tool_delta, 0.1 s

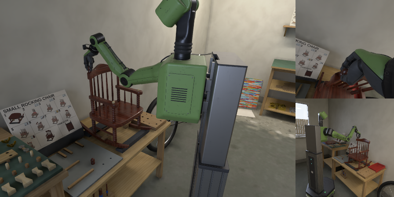R -368 345 1276, -2 100 1, -64 -2 77, 12, tips 13 31 123, 24 56 125, 7 60 126, -10 43 56. Base. Camera 838, 1 39 92, 100 -3 0

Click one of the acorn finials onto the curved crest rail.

R502501502503499499489t507537483i496483492m498479489r500499501 B500500500
